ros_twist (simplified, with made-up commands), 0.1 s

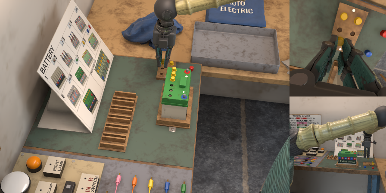R 749 -394 79, 0 0 -100, -91 -42 0, 12. Camera 124 715 1133, 38 -60 -70, -83 -55 2

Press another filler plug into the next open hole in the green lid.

twist: {linear: {x: -0.092, y: 0.115, z: 0.192}, angular: {x: 0.00, y: 0.00, z: 0.00}}
gripper: {position: 0.000}
